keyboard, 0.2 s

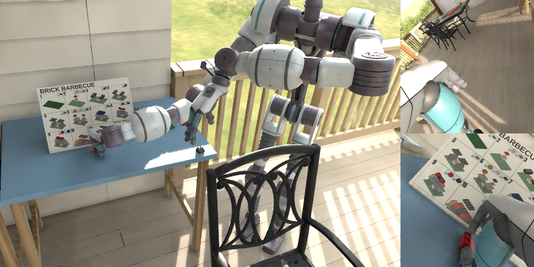R -424 1014 1332, -16 95 26, -53 -30 79, 16, tips 24 31 132, 26 80 134, 8 54 91. L 47 677 1042, 0 100 0, 54 0 84, 119, tips 21 13 152, 30 -130 154, 6 -130 154. Base. Camera 1803, 4 56 83, 100 -7 0

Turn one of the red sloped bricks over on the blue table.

R> r4 x3 thumb 0 3 0 index 0 -2 1 middle 0 1 -2
